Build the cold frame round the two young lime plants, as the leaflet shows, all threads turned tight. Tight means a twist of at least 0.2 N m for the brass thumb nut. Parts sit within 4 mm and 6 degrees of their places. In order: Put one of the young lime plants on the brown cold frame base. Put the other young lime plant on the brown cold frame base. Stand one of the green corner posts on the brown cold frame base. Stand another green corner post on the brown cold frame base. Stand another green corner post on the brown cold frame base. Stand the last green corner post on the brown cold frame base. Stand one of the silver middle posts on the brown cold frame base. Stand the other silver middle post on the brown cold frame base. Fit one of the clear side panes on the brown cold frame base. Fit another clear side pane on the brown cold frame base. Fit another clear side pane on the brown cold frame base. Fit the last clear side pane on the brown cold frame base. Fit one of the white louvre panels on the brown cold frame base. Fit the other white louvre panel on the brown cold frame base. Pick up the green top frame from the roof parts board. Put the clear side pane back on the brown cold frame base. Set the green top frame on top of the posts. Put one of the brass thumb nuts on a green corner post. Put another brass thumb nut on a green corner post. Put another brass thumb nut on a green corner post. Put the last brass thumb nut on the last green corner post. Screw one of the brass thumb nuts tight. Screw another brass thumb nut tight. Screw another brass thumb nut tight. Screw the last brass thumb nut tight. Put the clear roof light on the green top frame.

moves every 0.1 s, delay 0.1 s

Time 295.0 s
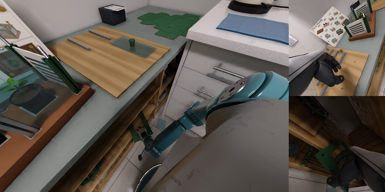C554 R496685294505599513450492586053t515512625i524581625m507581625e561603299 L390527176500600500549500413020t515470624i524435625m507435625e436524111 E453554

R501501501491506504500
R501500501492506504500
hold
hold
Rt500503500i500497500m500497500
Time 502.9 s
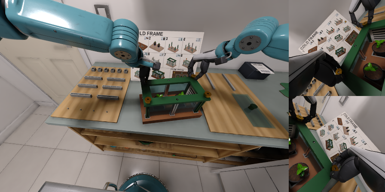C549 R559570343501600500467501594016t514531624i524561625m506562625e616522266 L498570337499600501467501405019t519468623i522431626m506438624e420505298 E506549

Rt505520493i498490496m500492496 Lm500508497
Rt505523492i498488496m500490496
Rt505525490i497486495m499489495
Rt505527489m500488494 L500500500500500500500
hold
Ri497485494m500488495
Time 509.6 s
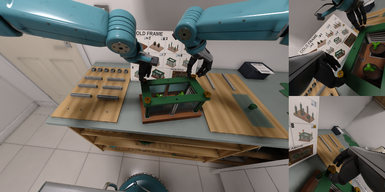C549 R558567343500600500599500513032t515523624i524570625m507570625e580508286 L499567336500600500464500407033t515477625i524429626m506429625e419504298 E506549

hold
hold
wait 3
R499501500
hold
hold
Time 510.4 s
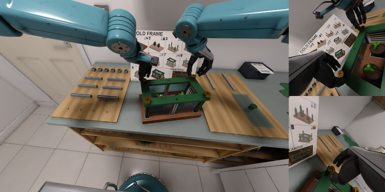C549 R558566343500600500599500513032t515523624i524570625m507571625e580508286 L499567336500600500464500407033t515477625i524429626m506429625e419504298 E506549

hold
R500500500500492500500
R500500500500482500500
R501499500500470500500
R501499500500460500500
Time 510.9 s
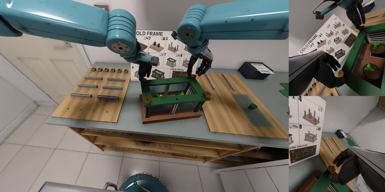C549 R558567343500600500597500525032t515523624i524570625m507571625e583507285 L499567336500600500464500407033t515477625i524429626m506429625e419504298 E506549

R500500500500455500500e536496479
R500500499500454500500
R500500499500454500500
R501500500500454501500
R501500500500454501500e533514478
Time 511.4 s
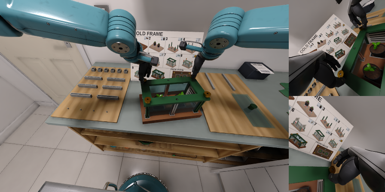C549 R558567343501600500543500590032t515523624i524570625m507571625e601507275 L499567336500600500464500407033t515477625i524429626m506429625e419504298 E506549

R501500500500454500500
R500500500500454500500
R501500501500457501500
R501500501500473501500
R501500501
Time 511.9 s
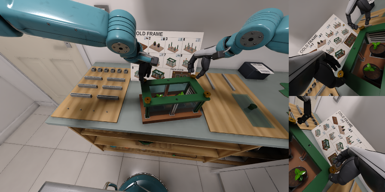C549 R558567343500600500466500594032t515523624i524570625m507571625e614516266 L499567336500600500464500407033t515477625i524429626m506429625e419504298 E506549

R500500500500498500500
hold
R500500500
hold
R500503500
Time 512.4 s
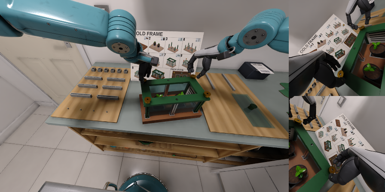C549 R558567343500600500462500593032t515523624i524570625m507571625e615517265 L499567336500600500464500407033t515477625i524429626m506429625e419504298 E506549

R500509499e499498500
R500511499t500504500i500496500m500495500
R500508500
R500505500i500496500m500495500
Rt500503501i500496501m500495500
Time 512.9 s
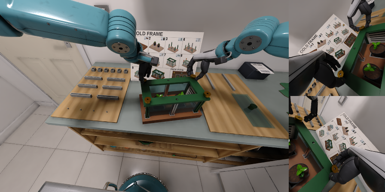C549 R558570343500600500462500593025t515526624i524567625m507566625e615517265 L499567336500600500464500407033t515477625i524429626m506429625e419504298 E506549

Rm499500500
Rt500503500i500495500m500501500
R500500499499508500500t500505500i500493500
R500500499499523500500t500505500i500498500
R500500500500534500500t500504499i499495499m500497499
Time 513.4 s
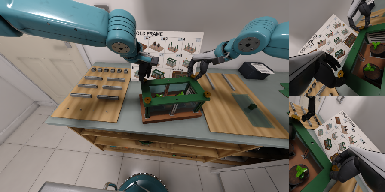C549 R558570343500600500470500595020t515530625i525563627m507567626e615517266 L499567336500600500464500407033t515477625i524429626m506429625e419504298 E506549

R501500500500538500500t502514495i497490496m499491497
R501500500501530500500t504525490i497485494m499486494
R502500500501515499500t505528488i497484493m499485493
Rt504525489i497486494m500485493
R503499500t504525489i496487495m500484493
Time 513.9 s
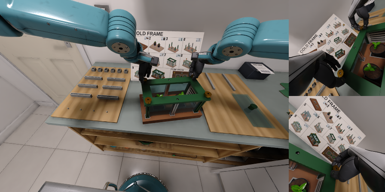C549 R558571343500600501515499599014t515534623i525559625m506566625e609513270 L499567336500600500464500407033t515477625i524429626m506429625e419504298 E506549

Rm499483493
R501500500500500500500t504525490
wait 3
Rt503522491i498489496m500486494
Rt501509497i499495499m500494498
R504499500499501500500t500499500i500501500m500501500
Rt500499500
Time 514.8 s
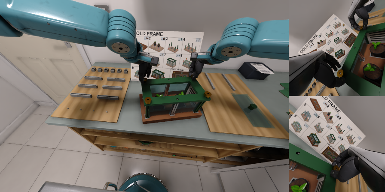C549 R557571343500600501515499599014t515534623i524559625m505566625e609513270 L499567336500600500464500407033t515477625i524429626m506429625e419504298 E506549

Rt500499500i499501499m500501500
Rt500499500i499501500m500502500
Rt499496500i499503500m500505500
Rt499494500i500505500m500503500
Rt499494500i500505499m501500500
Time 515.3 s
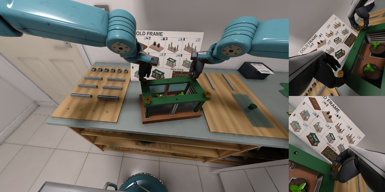C549 R558570343501600500516500599023t516529624i524564626m505569625e609513270 L499567336500600500464500407033t515477625i524429626m506429625e419504298 E506549

Rt500497501m501498500
Ri500501500
R500498500t500501500
R500495500t500499500i500502501m500502500
R500492500i500502500
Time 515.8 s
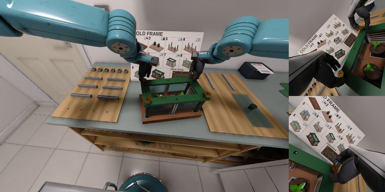C549 R558570343500600500516500599030t515524625i524569625m506569625e609513270 L499567336500600500464500407033t515477625i524429626m506429625e419504298 E506549

R500490500
R500493500
R500497500
hold
hold
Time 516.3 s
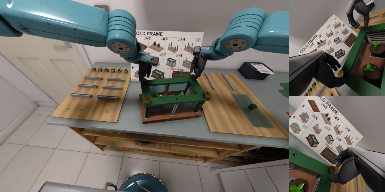C549 R558567343500600500516500599033t515523625i524571625m506571625e609511270 L499567336500600500464500407033t515477625i524429626m506429625e419504298 E506549

R500500500500492500500
R500500500500482500500
R501500500500469500500
R501500500500459500500e515513489
R501500500500467501500
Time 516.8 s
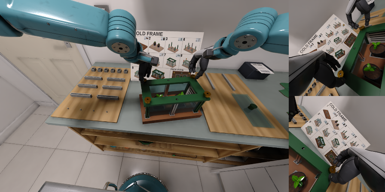C549 R558567343501600500483500599033t515523625i524571625m506571625e612514267 L499567336500600500464500407033t515477625i524429626m506429625e419504298 E506549

R500499501501485501500
hold
R500500500
hold
hold
R500505500
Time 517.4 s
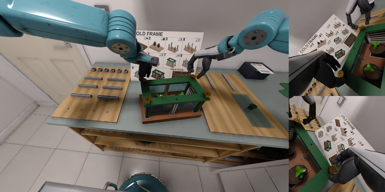C549 R558567343500600501463499593033t515523625i524571625m506571625e615517265 L499567336500600500464500407033t515477625i524429626m506429625e419504298 E506549

R500511499t500504500i500498500m500497500
R500511499499499500500t500506500i500496500m500495500
R500507500i500496500m500495500
R500503501500500500500t500505500i500496500m500495500
R500501500t500504500i500496500m500499500
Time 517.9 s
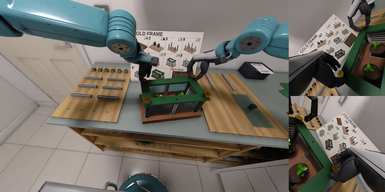C549 R558571343500600500462500593023t515529625i524567625m506566626e615519266 L499567336500600500464500407033t515477625i524429626m506429625e419504298 E506549

Rt500504500i500496500m500501500
R500500500500503500500t500501499i499500500m500498499
R500500500500515500500t501511496i499496498m500492497
R500500500500529500500t502520493i499491497m500488496
R500499500500536500500t503520493i499490497e485485510
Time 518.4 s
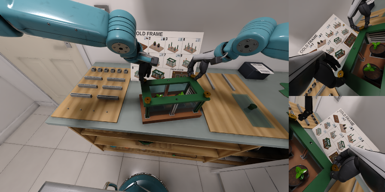C549 R558571343500600500476500597018t514532624i524565625m506565625e615518266 L499567336500600500464500407033t515477625i524429626m506429625e419504298 E506549

R500499500500535500500
R500499500500523500500t506520493i498490497m499490496
Rt508523492i498490497m499488495
R500499500t510525490i498489496m499486494
Rt511527489i497488496
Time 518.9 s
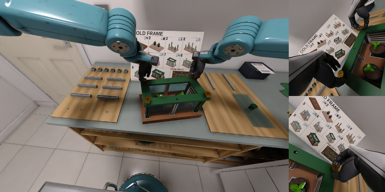C549 R558570343500600500516500599016t510533623i524563625m507564625e609513270 L499566336500600500464500407033t515477625i524429626m506429625e419504298 E506549

R500499500500501500500m498486494
Rt512526489
hold
R500499500500507500500
R500499500500518500500
R499500500500527500500t512526489i497486495m500489495e482490512
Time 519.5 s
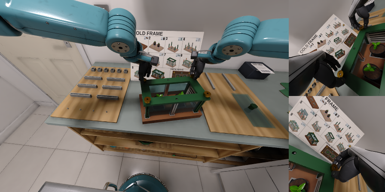C549 R558570343500600500523500597014t511534623i524565625m505561624e609513270 L499566336500600500464500407033t515477625i524429626m506429625e419504298 E506549

R498500500500530500500
R498499500500524500500
R499500500500513500500t515525489i497484494
hold
Ri497482494m500496499
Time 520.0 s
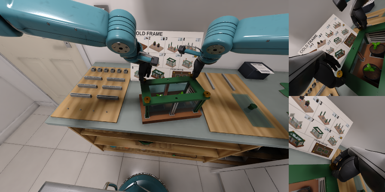C549 R559570343500600500556500583009t512537622i524566625m505555621e601510276 L498567336500600500464500407033t515477625i524429626m506429625e419504298 E506549

Rt512523490i497480493m501502501
R499500500
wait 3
R498500501t510519492i496482494m500501501
R497500502t504508497i498492498
R496499502t500499500i501500500m500501500
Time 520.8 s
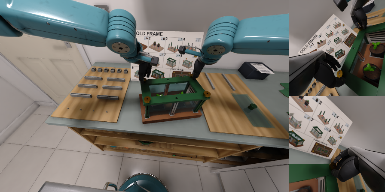C549 R559570343500600501556500583008t513537622i524567625m506554621e601510276 L499567336500600500464500407033t515477625i524429626m506429625e419504298 E506549

R495499502i501501500
Rt501499500i500502500m500502500
Rt501499500i500502500m500503500
Rt502495500i500504500m500507501
Rt503491501i499504500m501512503
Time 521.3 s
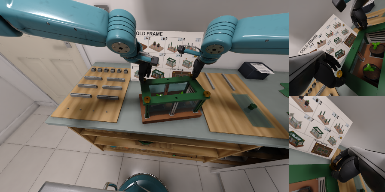C549 R559570343500600500557500582013t512534623i525570626m506556621e600510276 L499567336500600500464500407033t515477625i524429626m506429625e419504298 E506549

Rt502491501i499502500m501515504
R498500502t501495501i499499500m501515504
Ri500497500m501507502
R500498499i500496500m500499501
R500495499t501498501i500499500m500498500
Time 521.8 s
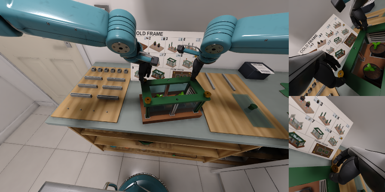C549 R558570343500600500556500583032t514525624i524572626m507573625e600510276 L499567336500600500464500407033t515477625i524429626m506429625e419504298 E506549

R500492500
R500491500
R500493500t500499500
hold
hold
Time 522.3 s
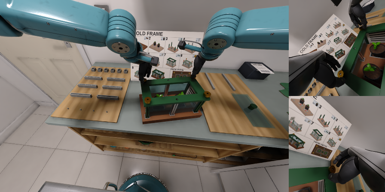C549 R558567343500600500556500583032t515523625i524571626m507571625e600509275 L499567336500600500464500407033t515477625i524429626m506429625e419504298 E506549

hold
R500500500500492500500
R500500500500482500500
R501500500499468500500
R501500500499456500500e528510479
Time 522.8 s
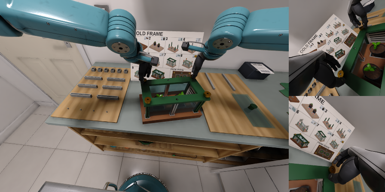C549 R558567343500600500541500591033t515523625i524571626m507571625e603510274 L499567336500600500464500407033t515477625i524429626m506429625e419504298 E506549

R501500500500450500500
R500499500501453500500
R501499501501470501500
hold
R500500500
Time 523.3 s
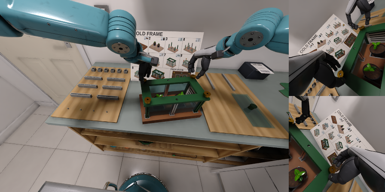C549 R558567343500600500472500596033t515523625i524571626m507571625e614516266 L499567336500600500464500407033t515477625i524429626m506429625e419504298 E506549

R499500500500500500500
hold
R500503500
R500508499
R500511499t500506500i500494500m500495500
R500509500
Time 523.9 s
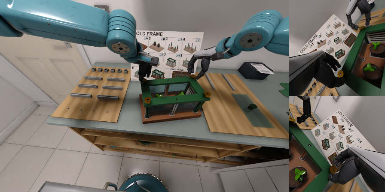C549 R558568343500600500472500596033t515523625i524571626m507571625e615517266 L499567336500600500464500407033t515477625i524429626m506429625e419504298 E506549

R500505500t500506500i500494500m500495500
R500502500t500505500i500494500m500499500
Rt500505500i500494500
Rt500503500i500499500
R500500500500507500500t501510497i499494498m499493498
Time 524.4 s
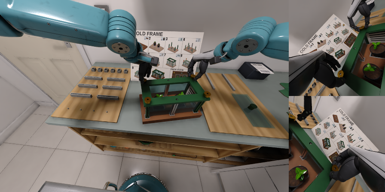C549 R558570343500600500472500596020t515530625i524563626m507567626e615519266 L499567336500600500464500407033t515477625i524429626m506429625e419504298 E506549

R500500500500518500500t502521492i498488495m499488495
R500500500500527500500t503529487i497484493m499484493e488488508
R500500500500531500500t504525490i497486495m500487495
R501499500500525500500t506520493i497489497m500489496
R501499500500513500500t509523491i497489496m499487495
